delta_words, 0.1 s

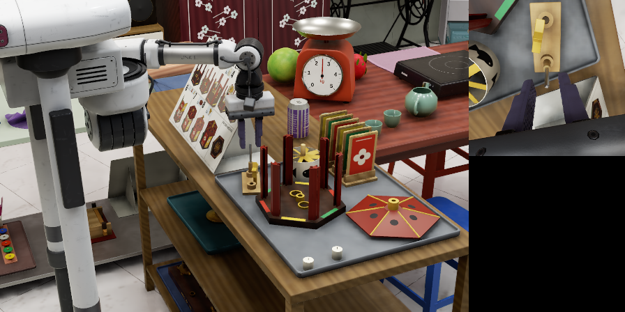R 21 785 1694, 0 100 0, -98 0 -21, 28. Base. Camera 894, -1 44 90, 100 2 0

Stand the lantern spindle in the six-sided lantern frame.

R down 26 B500500500
